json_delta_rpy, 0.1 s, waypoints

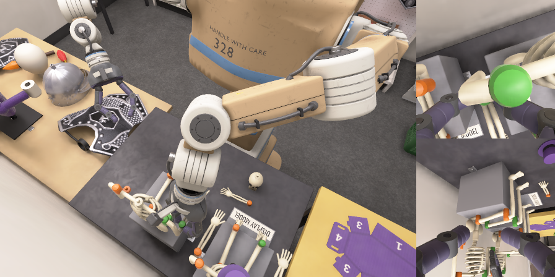R 380 -241 252, 41 65 -64, -85 53 0, 31, tips 0 -24 146, 0 23 146. L 541 81 253, 26 -5 -97, -28 -96 -2, 13, tips 0 14 146, 0 -16 146. Base. Camera 610 195 832, -43 -27 -86, -52 85 0

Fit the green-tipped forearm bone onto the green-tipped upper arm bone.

{"right": {"position": {"x": -0.3, "y": 0.0, "z": 0.1}, "rotation": {"roll": -0.2, "pitch": -0.3, "yaw": 0.3}, "grip": 0.25, "thumb": {"thumb_x": 0.0, "thumb_y": -0.4, "thumb_z": 0.0}, "index": {"index_x": 0.0, "index_y": -0.2, "index_z": 0.0}}, "left": {"position": {"x": -0.2, "y": 0.2, "z": -0.6}, "grip": 0.22, "thumb": {"thumb_x": 0.0, "thumb_y": 10.2, "thumb_z": 0.0}, "index": {"index_x": 0.0, "index_y": -8.7, "index_z": 0.0}}, "base": {"forward": -0.1, "left": 0.8, "turn_left": 0.0}}
